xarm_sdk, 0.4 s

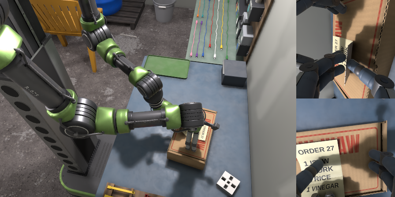R 552 -56 870, 10 -9 -99, -16 -98 8, 79, tips 0 -48 145, 12 48 147, -12 48 147. L 501 -4 880, 82 -13 -56, -55 9 -83, 2, tips 0 11 146, 12 -8 146, -12 -8 146. Base. Camera 497 -505 1684, -17 59 -79, 97 23 -4
right.set_servo_cartesian([551.9, -55.5, 869.8, 175.7, -6.6, -8.7])
right.set_gripper_position(530)
right.move_thumb(0.0, -48.0, 145.5)
right.move_index(11.5, 47.9, 146.6)
right.move_middle(-11.5, 47.8, 146.6)
left.set_servo_cartesian([500.9, -4.5, 880.1, -124.0, 0.4, -99.0])
left.set_gripper_position(11)
left.move_thumb(0.0, 10.7, 146.4)
left.move_index(11.5, -8.2, 146.2)
left.move_middle(-11.5, -7.8, 146.3)
base.move(0.0, 0.0, 0.0)

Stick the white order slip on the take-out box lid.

right.set_servo_cartesian([549.1, -58.2, 857.9, 173.1, -6.1, -8.4])
right.set_gripper_position(554)
right.move_thumb(0.0, -50.8, 146.4)
right.move_index(11.5, 48.2, 146.6)
right.move_middle(-11.5, 47.7, 146.6)
left.set_servo_cartesian([500.7, -4.5, 885.6, -124.0, 0.4, -98.9])
left.set_gripper_position(234)
left.move_thumb(0.0, 29.4, 144.3)
left.move_index(11.5, -23.6, 146.2)
left.move_middle(-11.5, -24.2, 146.3)
base.move(-0.1, -0.1, 0.0)
